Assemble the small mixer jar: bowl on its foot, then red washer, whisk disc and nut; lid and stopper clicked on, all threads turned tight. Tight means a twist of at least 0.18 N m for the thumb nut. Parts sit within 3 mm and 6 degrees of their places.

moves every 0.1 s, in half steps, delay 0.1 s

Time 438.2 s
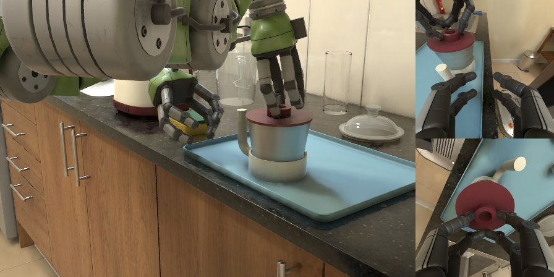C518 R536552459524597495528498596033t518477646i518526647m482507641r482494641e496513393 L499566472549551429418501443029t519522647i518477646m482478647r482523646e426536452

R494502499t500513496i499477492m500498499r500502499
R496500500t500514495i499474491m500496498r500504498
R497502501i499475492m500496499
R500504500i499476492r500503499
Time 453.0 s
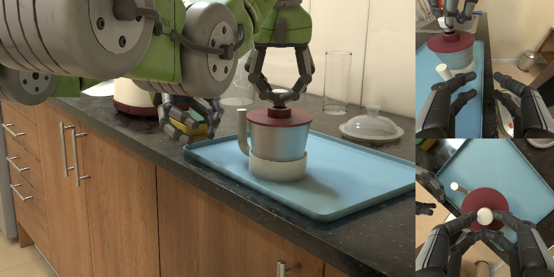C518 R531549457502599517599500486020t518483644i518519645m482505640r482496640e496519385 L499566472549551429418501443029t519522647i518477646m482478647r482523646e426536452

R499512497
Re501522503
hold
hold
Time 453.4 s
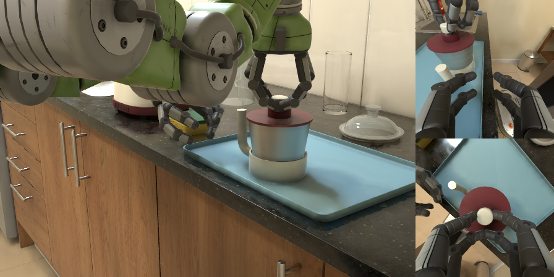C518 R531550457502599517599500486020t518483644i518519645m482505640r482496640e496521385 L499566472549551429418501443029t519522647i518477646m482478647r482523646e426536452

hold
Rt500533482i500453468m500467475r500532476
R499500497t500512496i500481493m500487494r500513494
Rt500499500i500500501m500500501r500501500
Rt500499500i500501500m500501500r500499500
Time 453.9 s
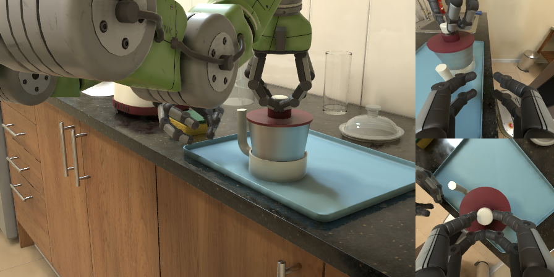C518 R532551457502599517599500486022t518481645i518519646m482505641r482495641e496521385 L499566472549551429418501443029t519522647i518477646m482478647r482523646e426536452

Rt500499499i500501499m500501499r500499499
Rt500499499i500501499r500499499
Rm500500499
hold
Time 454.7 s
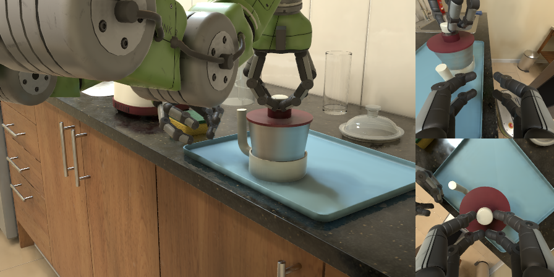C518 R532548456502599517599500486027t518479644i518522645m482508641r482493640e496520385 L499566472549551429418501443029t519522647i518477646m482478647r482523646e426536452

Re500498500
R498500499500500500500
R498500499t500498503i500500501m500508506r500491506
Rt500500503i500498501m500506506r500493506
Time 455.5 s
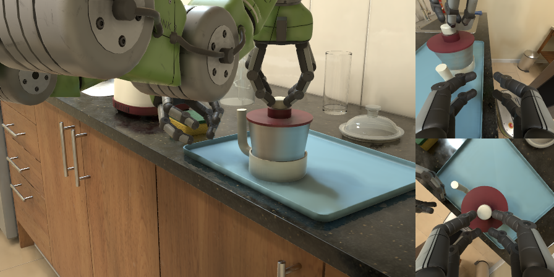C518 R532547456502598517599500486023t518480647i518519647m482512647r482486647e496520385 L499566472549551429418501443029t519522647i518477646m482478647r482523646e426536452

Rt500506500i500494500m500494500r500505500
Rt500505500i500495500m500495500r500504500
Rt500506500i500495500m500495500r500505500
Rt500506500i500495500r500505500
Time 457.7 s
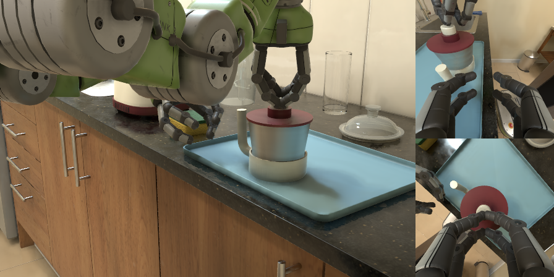C518 R532548456503598518599500485000t518496644i518506644m482505646r482495645e496521385 L499566472549551429418501443029t519522647i518477646m482478647r482523646e426536452

R498528499t500535471i500453454m500451449r500548450
R498528499t500538467i500450447m500449442r500551442
Rt500492504i500505504m500503502r500497502
Rt500495504i500502504m500501502r500499502
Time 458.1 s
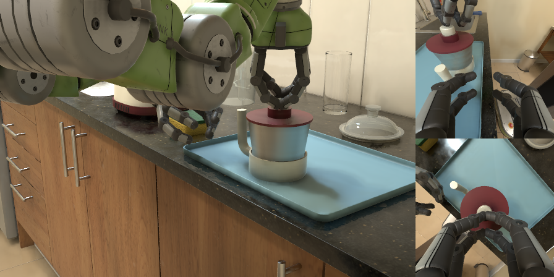C518 R532548456504598519599499485000t518497642i518506643m482505645r482496644e496522385 L499566472549551429418501443029t519522647i518477646m482478647r482523646e427536452

Rr500499502
R499524497m500498500 L502498496t500503500i500497500m500497500r500503500
R497504494t500498503i500501503r500502500 L502490479502500501500t500509500i500492500m500491500r500508500
R494478486497500501500t500499503e496486495 L503480456505500503500t500514500i500487500m500486500r500514500
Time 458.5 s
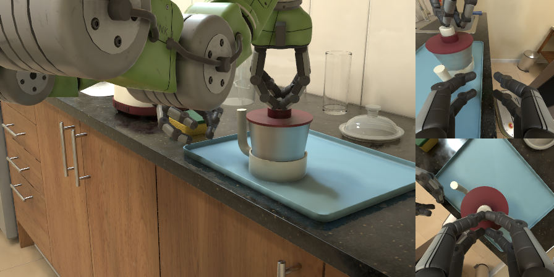C518 R531547456503598519599500486000t518494645i518507645m482507647r482493647e496521384 L499565470549551430418501443035t519526647i518475646m482475647r482525646e426536450

R486444467513500498500t500502502i500498502r500503500e483496468 L496466430510500507500t500512500i500487500m500487500r500513500
R475414448532500495500t500502500i500496499m500496499r500504499e468506440 L480454410515500510500
R467412430544500494500t500494501i500504500m500504500r500495500 L458448408517500511500
R464418427548500494500t500479500i500519500m500519500r500480500 L444450418515500510500
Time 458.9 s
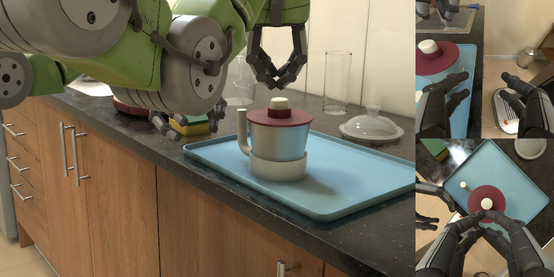C518 R527533447506592538599499485000t518493647i518508647m482507647r482493647e490523373 L495557454546561436418501443059t519537647i518463646m482463647r482537646e417534437

R469432438540500494500t500470499i500529499m500529499r500470499 L444462443511502508500
R479450459527500496500t500475499i500526499m500527499r500473499 L453474466508502506500
R490474481 L474488486
R497492496 L492498498
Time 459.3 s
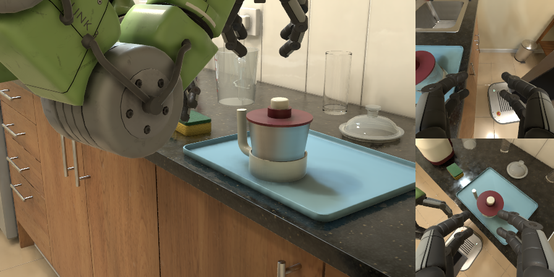C518 R522522437509582557599499485056t518464647i518535647m482535647r482465647e481526362 L485551445543568440418502443059t519537647i518462646m482462647r482538646e408529429

Ri500503500m500503500
R502500501500498500500
hold
hold
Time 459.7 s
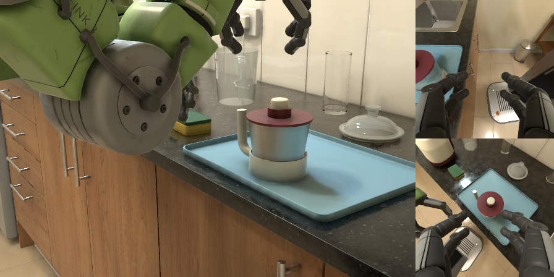C518 R523522438508582557599500486060t518462647i518538646m482538647r482462646e481525363 L485551445542567439418501443059t519537647i518462646m482462647r482538646e408529429

hold
hold
R499502502
L500502500
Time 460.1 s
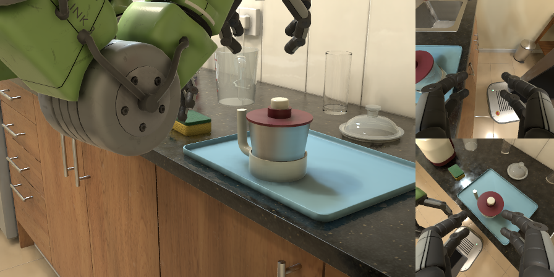C518 R522522438508582557599499486060t518462647i518538646m482538647r482462646e481525362 L485551445542567439418501443059t519537647i518462646m482462647r482538646e408529429

hold
R500500500
hold
hold
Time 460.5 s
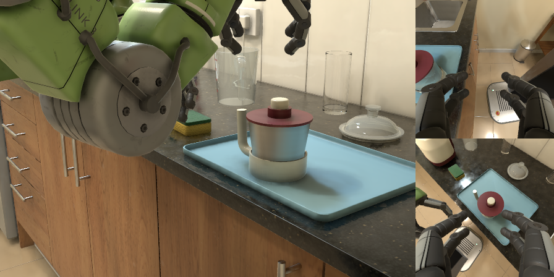C518 R522522438508582557599499486060t518462647i518538646m482538647r482462646e482526363 L485551445542567439418501443059t519537647i518462646m482462647r482538646e408529429

hold
hold
hold
hold
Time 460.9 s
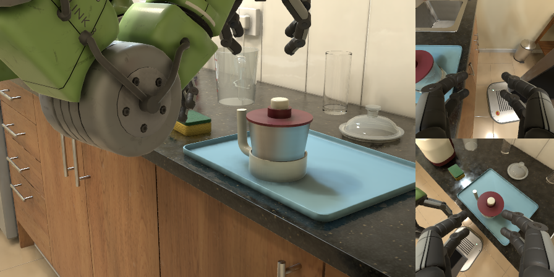C518 R522522438508582557599499486060t518462647i518538646m482538647r482462646e482526363 L485551445542567439418501443059t519537647i518462646m482462647r482538646e408529429

hold
hold
hold
hold
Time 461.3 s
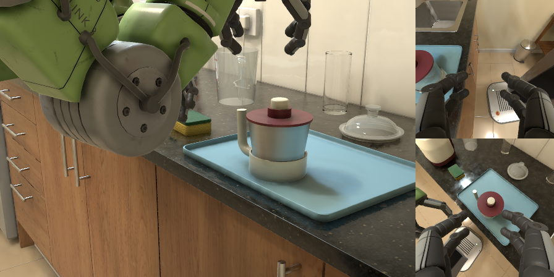C518 R522522438508582557599499486060t518462647i518538646m482538647r482462646e482526363 L485551445542567439418501443059t519537647i518462646m482462647r482538646e408529429

done
